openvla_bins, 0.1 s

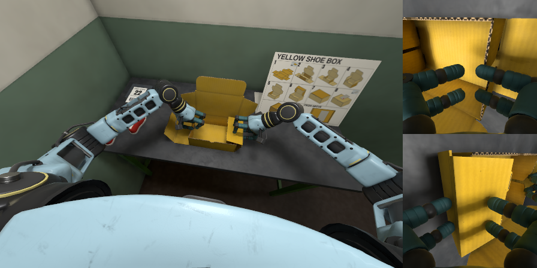R 159 -9 607, -63 29 72, -76 -43 -49, 40, tips 19 -28 113, 19 28 112, -19 28 113, -19 -28 112. L -21 -35 626, 45 51 73, -87 10 47, 11, tips 18 14 109, 19 -14 109, -19 -14 109, -19 14 109. Base. Camera 588, 0 -50 -86

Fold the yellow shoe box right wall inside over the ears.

127 130 131 126 140 121 92 128 128 128 128 128 128 128 128 128 128 128 128 128 128 128 128 128 128 36 128 128 128 128 128 128 128 128 128 128 128 128 128 128 128
